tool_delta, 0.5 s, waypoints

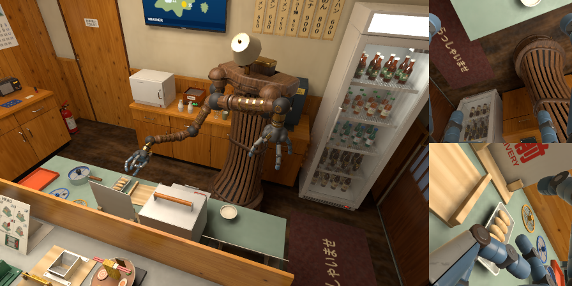R -559 1199 1228, -28 36 -89, -95 -22 21, 0, tips 0 34 122, 78 0 179, 0 48 179, -48 0 179. L 329 777 964, 0 100 1, -99 0 -12, 195, tips 0 110 179, 110 0 179, 0 -110 179, -110 0 179. Base. Camera 1319, 2 60 80, 100 -3 0

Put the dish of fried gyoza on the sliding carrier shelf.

R489544526510481438500t500500500i500500500m500501500r500500500 L500500500 B500500500
